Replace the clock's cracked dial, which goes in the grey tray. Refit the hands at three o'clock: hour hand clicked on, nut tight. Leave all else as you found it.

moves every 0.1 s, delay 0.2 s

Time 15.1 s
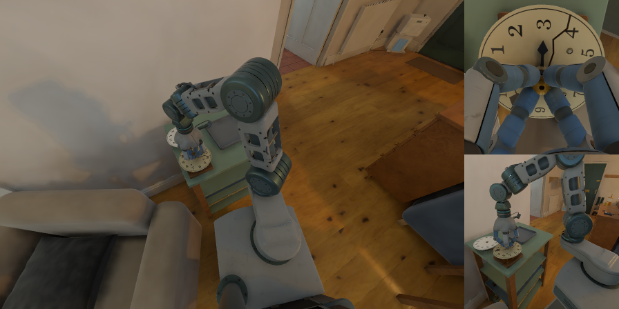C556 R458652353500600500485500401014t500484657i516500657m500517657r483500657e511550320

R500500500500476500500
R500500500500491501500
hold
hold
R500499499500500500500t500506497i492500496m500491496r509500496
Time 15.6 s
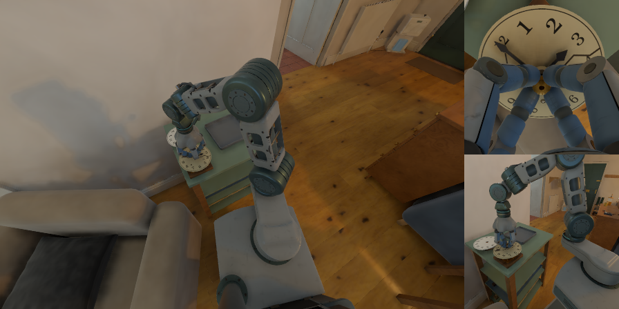C556 R458652353500600500544500410013t500485657i516500657m500517657r483500657e511550321

R500499499500501500500t500502499i497500499m500497499r503500499
R500500500500511500500t500499500i501500500m500501500r499500500
R500500500500525500500t500497500i503500500m500503500r497500500
R500500500500540500500t500495500i505500500m500505500r495500500
R500500500500550500500t500493500i506500500m500506500r494500500
R500500500500555500500t500496500m500504500r497500500
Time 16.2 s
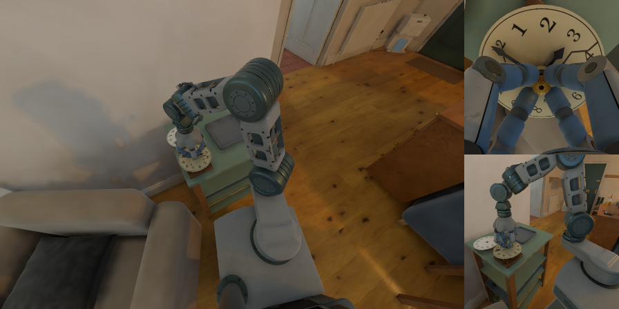C556 R458652353499600500527500404017t500483658i517500657m500519657r481500658e511550321

R500500500500557500500m500501500
R500500500499557500500
R500500500499557500500
R500499500500557500500
R500500500500557500500
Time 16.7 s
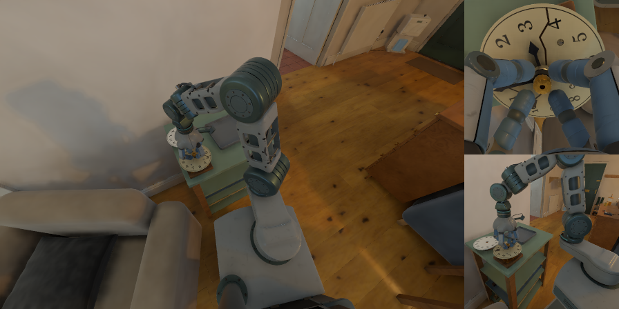C556 R458652353500600500435500424027t500477658i523500657m500523657r476500658e510549319

R500500500500556500500
R500500500499556500500
R500500500499557500500
R501500500500557500500
R500500500500556500500e498499498
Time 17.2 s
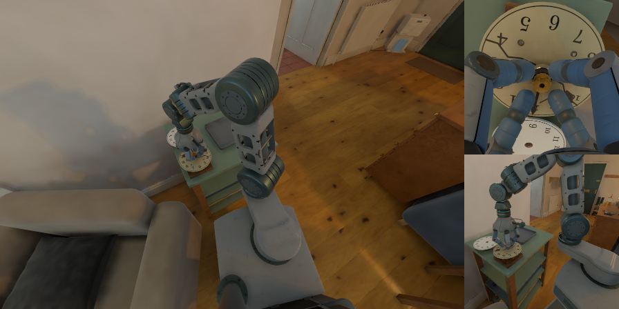C556 R458652353500600500402500518027t500477658i523500657m500523657r476500658e508548317

R500500500500556500500
R501500500500557500500
R500500500500557500500
R500499500500556500500
R500500500500556500500
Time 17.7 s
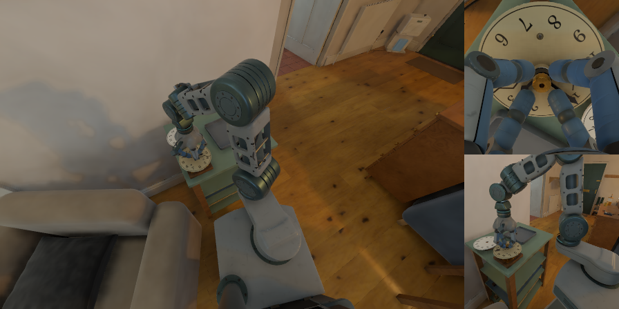C556 R458652353500600500466500594027t500477658i523500657m500523657r476500658e506548315

R500500500500557500500
R500500500500557500500
R500500500500556500500
R500500500500556500500
R500499500500557500500
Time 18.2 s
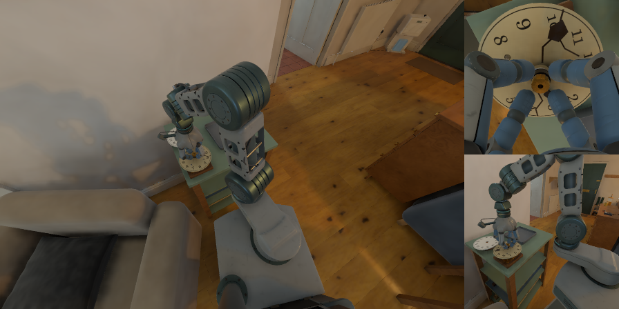C556 R458652353500600500564500577027t500477658i523500657m500523657r476500658e502548312

R501499500500556500500t500505500i496500500m500495500r505500500
R500500500501549500500
R500500500501539500500t500505500i496500500m500495500r505500500
R500500500500517500500t500506500i496500500m500495500r505500500
R501500500500493500500t500505500i496500500m500495500r505500500
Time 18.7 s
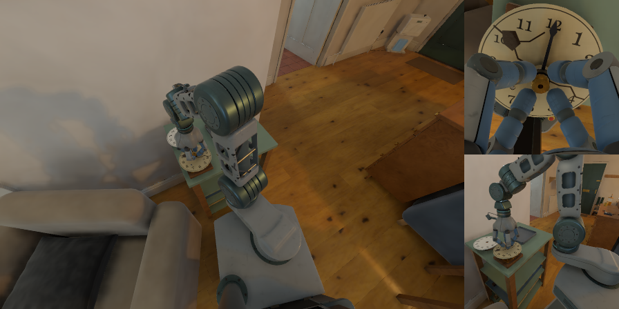C556 R458652353500600500599500488021t500480658i521500657m500520657r479500658e499547308

R501500500500469500500t500501500i496500501m500499500r501500500
R501500500500453500500i496500500m500500499
R501501500500446500500t500504498i499500499m500497498r504500498
R500500500500444500500t500508497i495500497m500492497r509500496
R500500500500444500500t500510496i491500495m500488495r513500494
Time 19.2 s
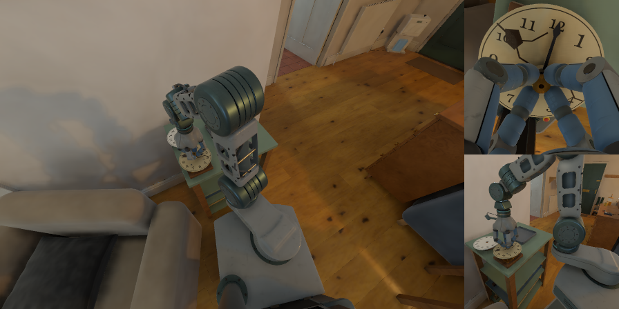C556 R458652353500600500599500510016t500483659i516500658m500518658r482500658e500547309

R501500500500444500500t500511495i488500494m500486494r514500493
R501500500500445500500
R501500501500445500500
R501500501500444500500r513500494
R501500501500444500500
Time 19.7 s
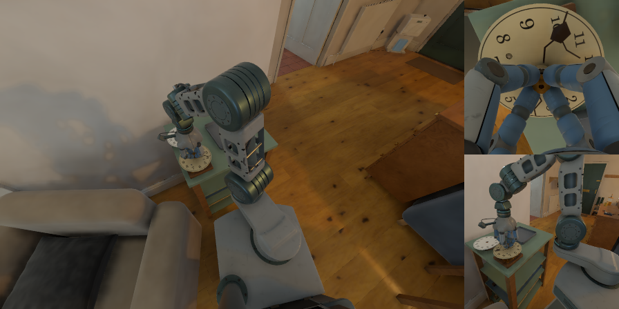C556 R458652353500600500543500590012t500484658i516500657m500516658r484500658e503547312

R501500501500445500500
R500500501500445500500
R500500501500445500500
R500500501501444500500
R500500501501444500500
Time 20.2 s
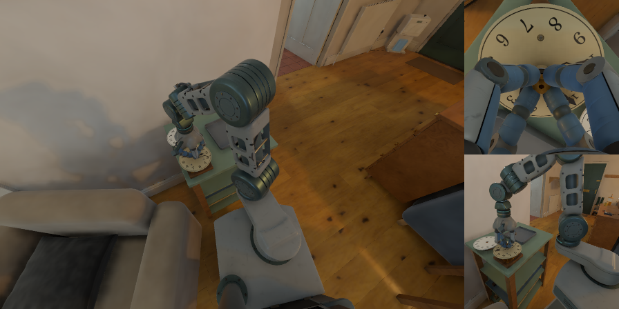C556 R458652353500600500445500584012t500484658i516500657m500516658r484500658e506548316

R500500501500445500500
R500500501500445500500
R500500501500444500500
R500500501500444500500
R500500501500445500500
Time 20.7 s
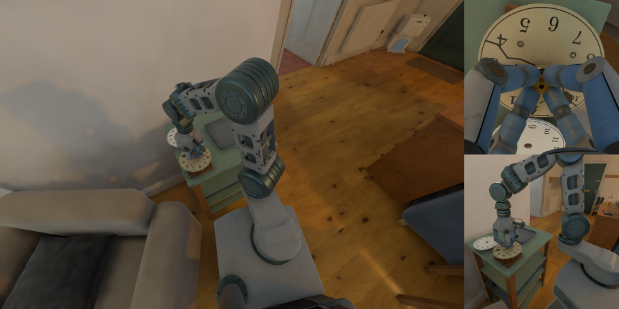C556 R458652353500600500400500497012t500485658i516500657m500516658r484500658e508549318

R500500501501445500500
R500500501501444500500
R500500501500444500500
R500500501500445500500
R500500500500445500500
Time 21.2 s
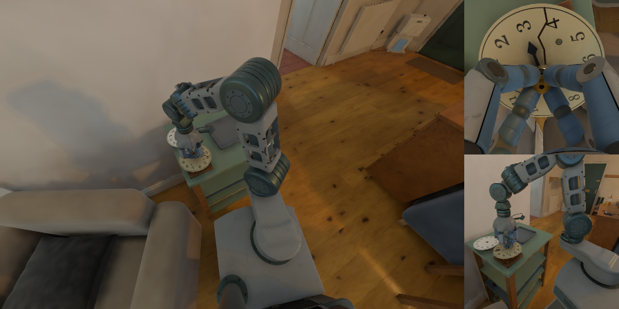C556 R458652353500600500451500413012t500485658i516500657m500516658r484500658e510549320

R500500500500445500500m500486492
R500500500500451500500
R500500500500460500500
R500500500500476500500
hold
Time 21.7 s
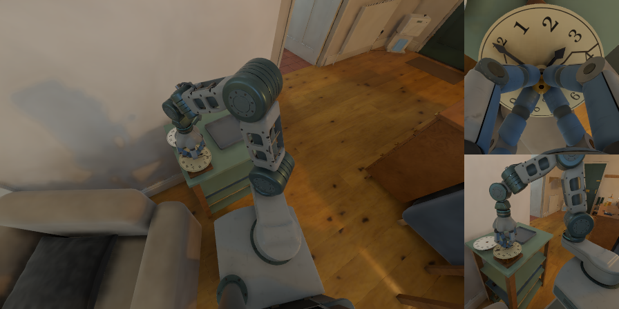C556 R458652353500600500545500411012t500485658i515500657m500516657r484500658e511550321

hold
hold
R500500500500500500500t500505498i494500497m500493497r506500497
R500500500500501500500t500501500i501500500m500501500r501500500
R500500500500511500500t500498500i502500500m500502500r498500500
R500500500500524500500t500496500i504500500m500504500r496500500
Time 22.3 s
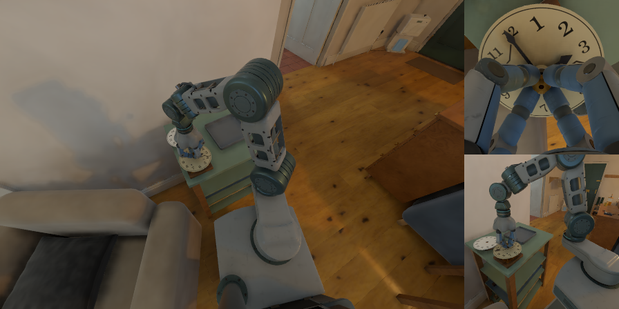C556 R458652353500600500563500422013t500484658i516500657m500516657r483500658e512550321

R500500500500539500500t500492499i507500500m500507500r493500499
R500500500500551500500i507500500
R500500500500556500500t500496499i503500500m500503499r497500499
R500500500500556500500m500501500
R500500500500556500500t500501500m500499500
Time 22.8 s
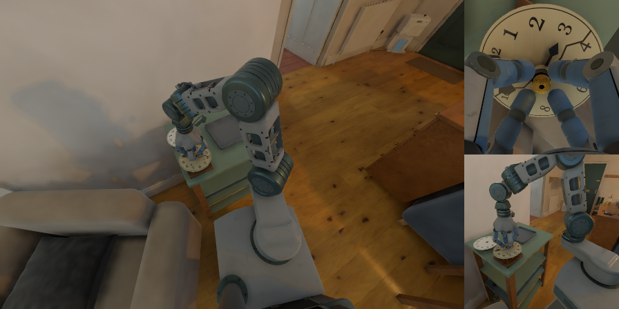C556 R458652353500600500504500400028t500476658i523500657m500523658r477500658e511550321

R500500500500557500500
R500500500500557500500
R500500500500556500500
R500500500500556500500
R501500500500556500500
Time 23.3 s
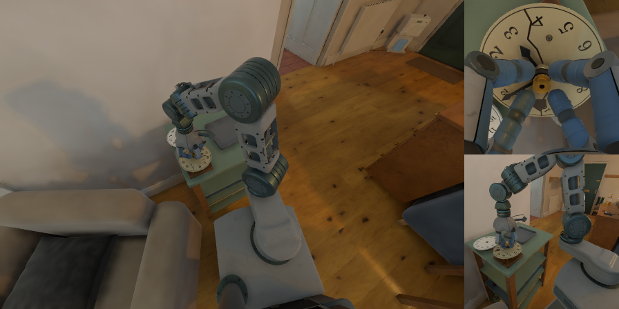C556 R458652353500600500416500446027t500477658i523500657m500523658r477500657e510549319

R500500500500556500500e499500499
R500500500500556500500
R500500500500557500500
R500499500500557501500
R500500500500556501500
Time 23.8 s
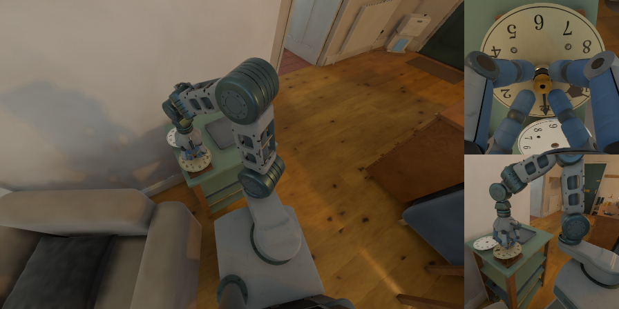C556 R458652353500600500410500544027t500477658i523500657m500523658r477500657e508549317

R501500501499556500500
R500500500499556500500
R500500500500556500500
R500500500500556500500
R500500500500557500500
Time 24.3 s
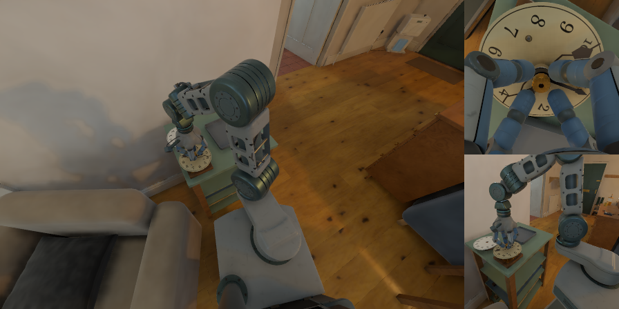C556 R458652353500600500493500600027t500477658i523500657m500523658r477500657e506548315

R500500500500557500500
R500499499500556500500
R500500500500556500500
R500500500500556500500
R500500500500556500500
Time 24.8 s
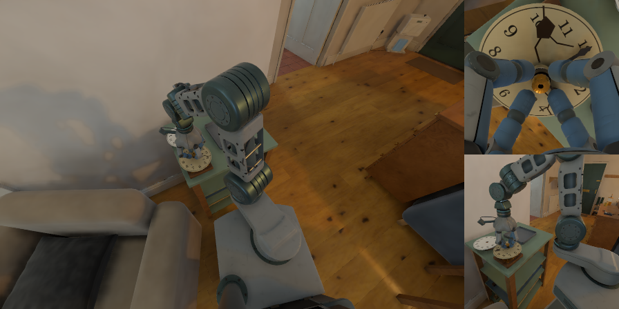C556 R458651353500600500582500557027t500477658i523500657m500523658r477500657e503547312

R500500500500555500500t500505500i496500500m500495500r504500500
R500500500500549500500
R500500500500539500500t500505500i496500500m500495500r504500500
R500500499500517500500t500505500i496500500m500495500r504500500
R500500500500493500500t500505500i496500500m500495500r504500500
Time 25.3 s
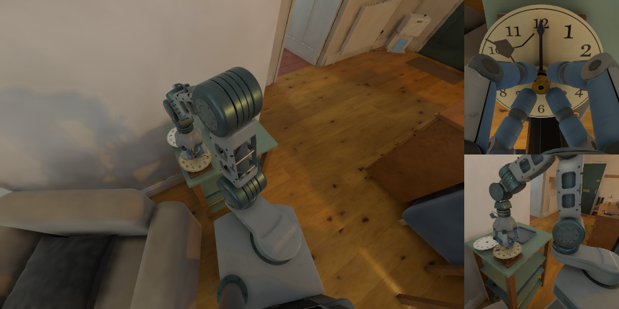C556 R458652353500600500594500465019t500481658i520500657m500519658r480500657e499547308

R500500500500468500500t500500499i496500500m500500499r504500500
R501500500500451499500t500500499i495500500m500500499r499500500
R501500500501444500500t500504499i498500499m500495498r502500499
R500500500500443500500t500508498i494500497m500490497r507500497
R500500500500443500500t500510496i490500494m500486494r513500494
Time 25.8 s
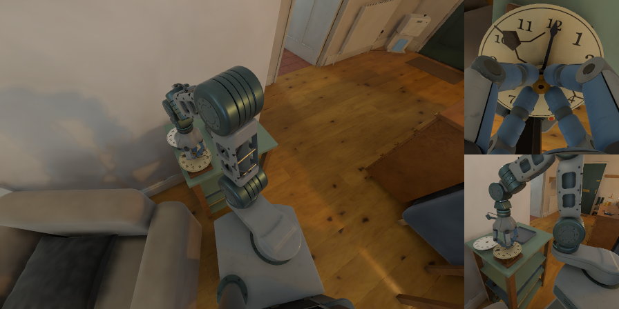C556 R458652353500600500600500506016t500482658i516500658m500518658r481500658e499547309

R501500500500443500500t500510495i489500494m500486493r513500494
R501499500500443500500t500510495
R501500500500443500500
R501500500500443500500r511500494
R501499500500443500500
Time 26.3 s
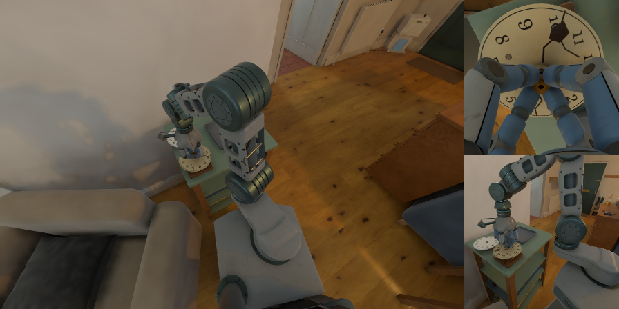C556 R458652353500600500545500590012t500484658i515500657m500516658r483500657e503547312

R501499500500443499500
R501500501500443500500
R501500501500443500500
R501499501500443500500
R501499501500443500500
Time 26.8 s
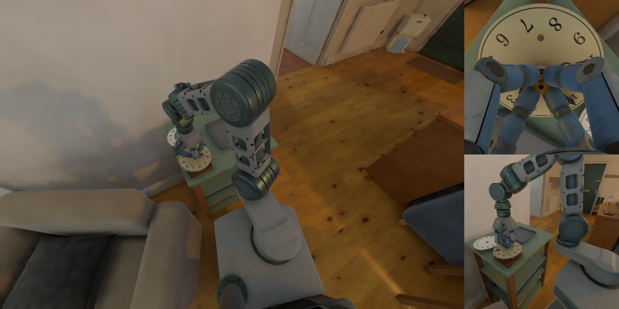C556 R458652353500600500444500583012t500484658i515500657m500516658r484500657e506548315

R501499501500443500500
R500499501501443500500
R500500501501443500500
R500499501500443500500
R500499501500443500500
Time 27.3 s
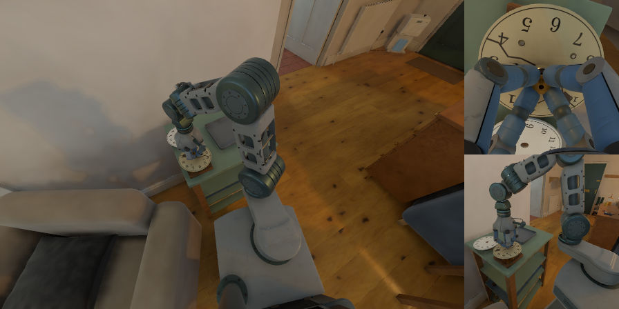C556 R458651353500600500400500493012t500484658i515500657m500516658r483500657e509548318

R500500501500443500500
R500499501501443500500
R500499501501443500500
R500500501500443500500
R500500501500443500500
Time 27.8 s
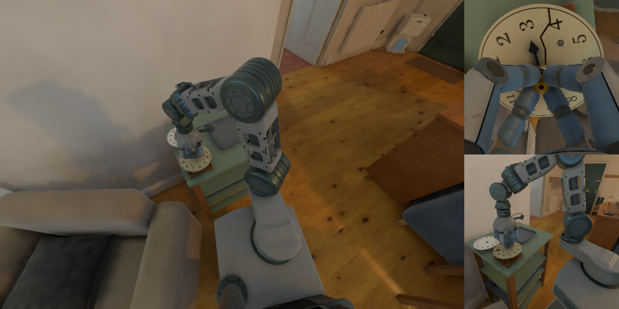C556 R458651353500600500456500410012t500485658i515500657m500516658r483500657e510549320

R500499501500444500500i489499495m500485493r511499495
R500499500500450500500
R500500500500459500500
R500500500500476501500
R500500500500491501500
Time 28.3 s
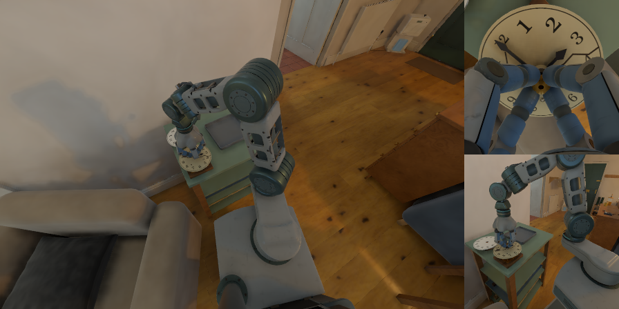C556 R458651353500600500550500413012t500485658i515500657m500516658r483500657e512550321

hold
hold
R500500500500500500500t500507497i492499496m500489494r508499496
R500500500500501500500t500502499i497500499m500496498r503500499
R500500500500511500500t500499500i501500500m500501500r499500500
R500500500500525500500t500497500i503500500m500503500r497500500
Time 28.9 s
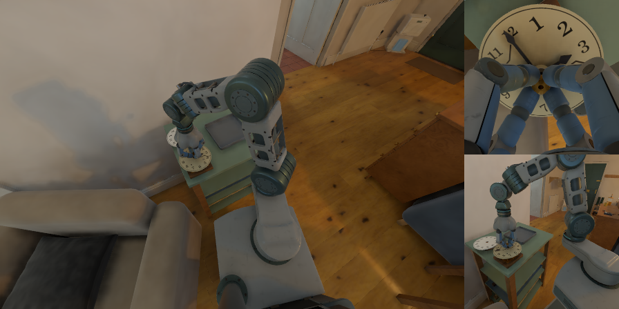C556 R458651353500600500562500422013t500484658i515500657m500516658r483500657e512550321

R500500500500540500500t500495500i505500500m500505500r495500500
R500500500500550500500t500493499i508500499m500507499r493500499
R500500500500555500500t500495499i505500500m500505499r496500500
R500500500500556500500r499500500
R500500500499557500500
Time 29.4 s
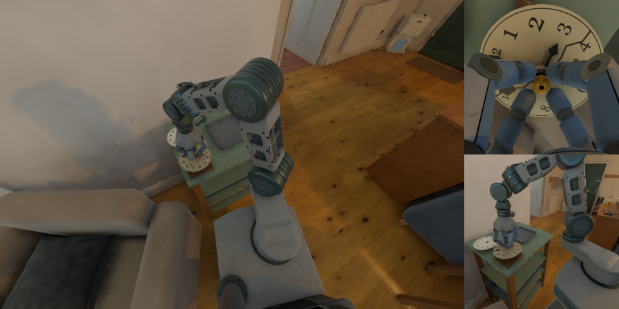C556 R458651353499600500504500400025t500478658i521500657m500522658r477500657e512550320

R500499500499557500500t500501500
R500500500500556500500m500499500
R500500500500556500500
R500500500500556500500
R500500500499556500500
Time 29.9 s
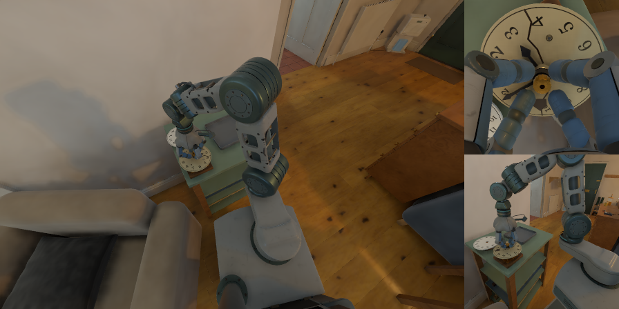C556 R458651353500600500416500446027t500477657i523500657m500523657r477500657e510549319

R500500500500556500500e498500499
R500500500500557500500
R500500500500557500500
R500500500500556500500
R500500500500556500500
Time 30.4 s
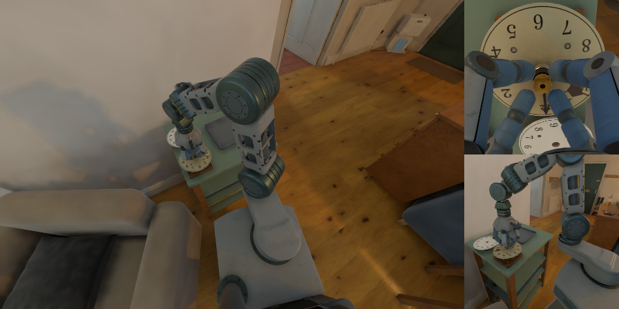C556 R458651353500600500411500546026t500477657i523500657m500523657r477500657e508548317

R500499500500556501500
R500499500500556501500
R501500500499557500500
R500500500499557500500
R500500500500556500500
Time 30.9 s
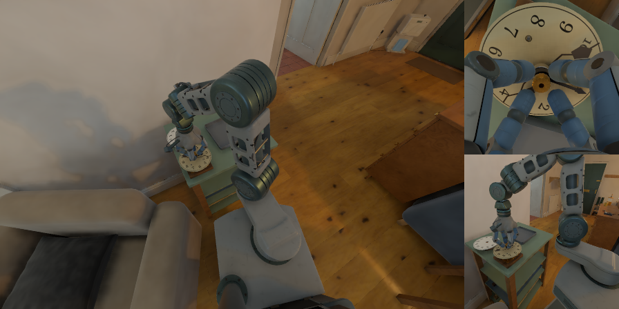C556 R458651353500600500493500600026t500477657i523500657m500523657r477500657e506548315

R500500500500556500500
R500500500500556500500
R500500500500556500500
R500500499500556500500
R500500500500556500500
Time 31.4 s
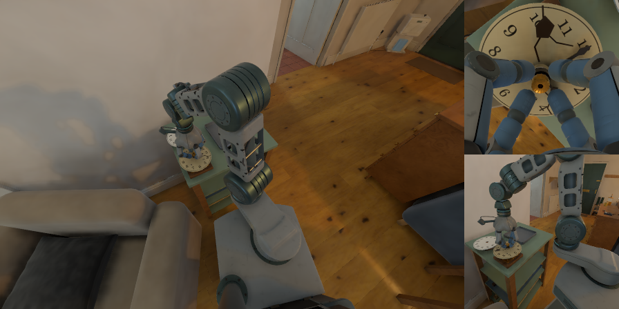C556 R458651353500600500583500556026t500477657i523500657m500523657r477500657e503547312

R500500500500555500500t500504500i495500500m500496500r505500500
R500500500500550500500
R500500500500540500500t500504500i495500500m500496500r505500500
R500500500500517499500t500505500i495500500m500496500r505500500
R500500500500492499500i495500500m500496500r505500500
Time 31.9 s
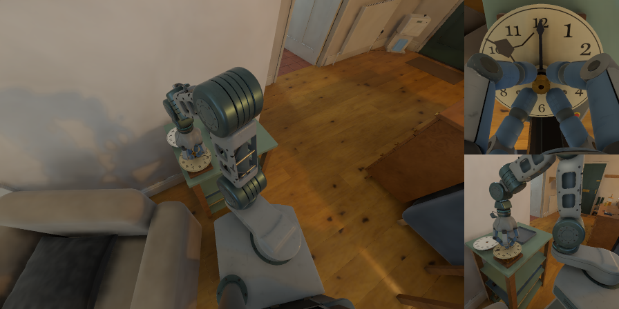C556 R458651353499600500593501464020t500481657i519500657m500520657r481500657e499547308

R500500500500468500500t500502500i495500500m500496500r500500499
R501500500500451500500t500502499i496500498m500497499r504500498
R501500500500444500500t500505497i492500495m500493496r509500495
R500500500500443500500t500508496i489500493m500489494r514500494
R500499500500443500500t500508496i488500494r513500494
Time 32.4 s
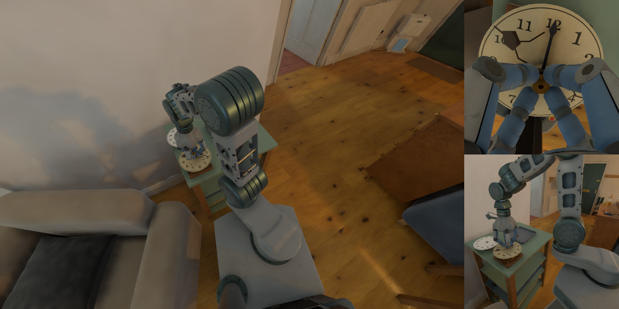C556 R458651353500600500600500505015t500483658i516500658m500517658r482500658e500547309

R501499500500443500500i489500494
R501499500500443500500
R501499500500442500500e510501509
R501499500500442500500
R501499500500443500500
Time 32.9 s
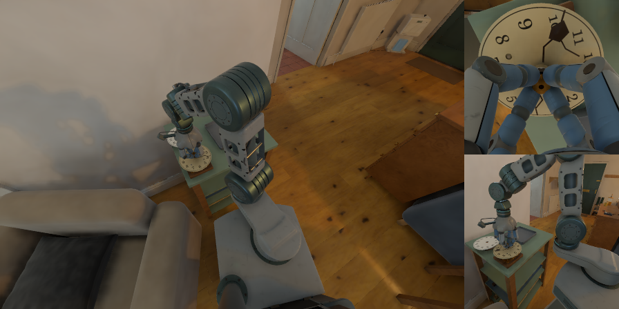C556 R458651353500600500545500589013t500484657i516500657m500516657r484500657e503547312

R500499500500443500500
R501499501500443500500
R501499501500443500500
R501499501500443500500
R500499501500443500500
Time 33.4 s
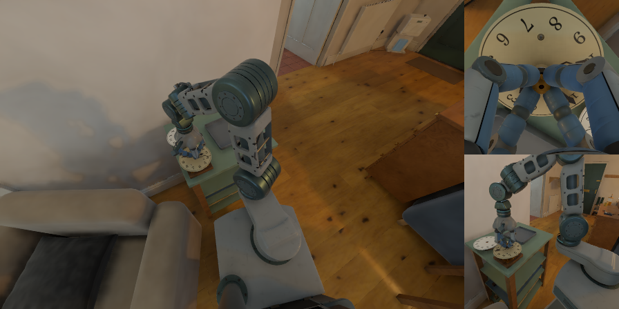C556 R458651353500600500445499583013t500484657i516500657m500516657r484500657e507548316

R500499501500443500500
R500499501500443500500
R500499501500443500500
R500499501501443500500
R500499501501443500500
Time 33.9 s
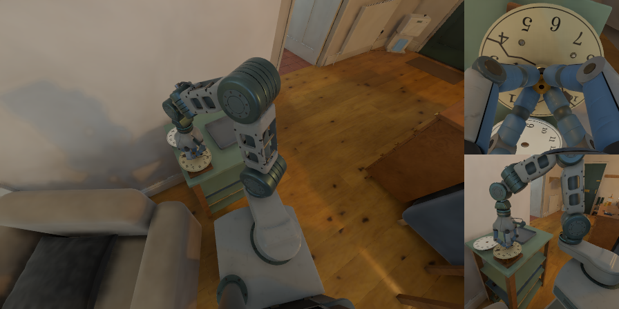C556 R458651353500600500400500493013t500484657i516500657m500516657r484500657e509549318

R500499501500443500500
R500499501500443500500
R500499500500443500500
R500499500501443500500
R500499500501442500500
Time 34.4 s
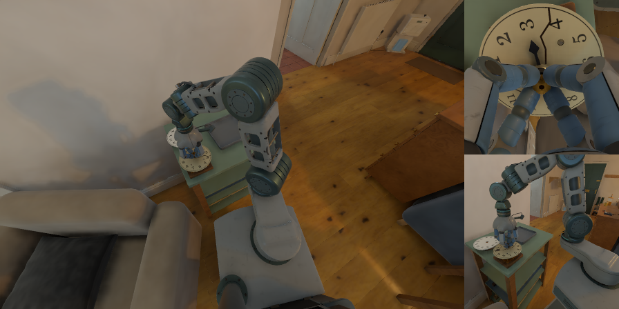C556 R458651353500600500456500410013t500484657i516500657m500516657r484500657e511550320

R500499501500443500500
R500499501500450500500
R500499500500459500500
R500499500500476500500
R500499500500491500500
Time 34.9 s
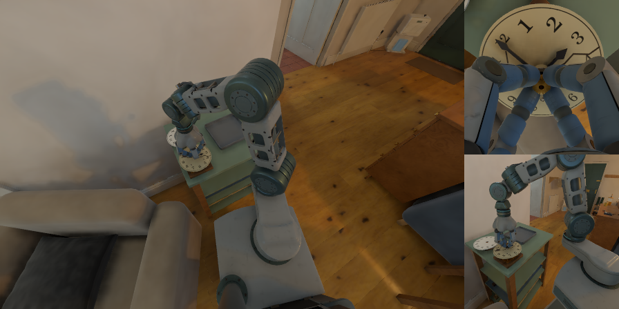C556 R458651353500600500550500414013t500484657i516500657m500516657r484500657e512550321

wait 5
R500498500
hold
hold
Rt500505498i492499496m500492496r509499496
R500498500500501500500t500502499i497500499m500497499r503500499
R500499500500511500500t500499500i501500500m500501500r499500500
